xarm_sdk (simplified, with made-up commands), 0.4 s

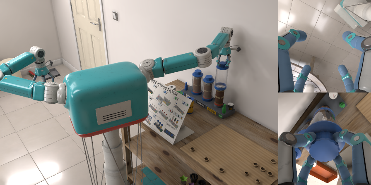R 69 -812 363, 1 0 -100, -18 98 0, 41, tips 0 -27 122, 26 0 122, 0 27 122, -28 0 122. L 355 294 347, 0 0 -100, -9 -100 0, 80, tips 0 46 123, 47 0 123, 0 -47 123, -46 0 123. Base. Camera -1408 338 1259, 80 -30 -52, -38 -92 -5
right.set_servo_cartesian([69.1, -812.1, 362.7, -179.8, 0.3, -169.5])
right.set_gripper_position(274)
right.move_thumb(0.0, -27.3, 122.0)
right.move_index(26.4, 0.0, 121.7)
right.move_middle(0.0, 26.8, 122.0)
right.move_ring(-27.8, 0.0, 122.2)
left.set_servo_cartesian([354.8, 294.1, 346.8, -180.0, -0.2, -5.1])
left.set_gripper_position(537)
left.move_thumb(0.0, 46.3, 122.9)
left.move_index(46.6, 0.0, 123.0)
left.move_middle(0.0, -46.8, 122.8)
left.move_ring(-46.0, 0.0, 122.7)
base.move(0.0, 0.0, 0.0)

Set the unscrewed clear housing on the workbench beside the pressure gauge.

right.set_servo_cartesian([10.0, -815.4, 398.8, -179.9, 0.2, -169.5])
right.set_gripper_position(176)
right.move_thumb(0.0, -3.9, 110.0)
right.move_index(-5.7, 0.0, 103.7)
right.move_middle(-1.0, -6.7, 101.9)
right.move_ring(6.2, 0.0, 102.2)
left.set_servo_cartesian([354.6, 294.4, 346.5, -180.0, -0.2, -5.1])
left.move_thumb(0.0, 45.7, 122.9)
left.move_index(47.0, 0.0, 123.0)
left.move_middle(0.0, -47.1, 122.8)
left.move_ring(-45.6, 0.0, 122.7)
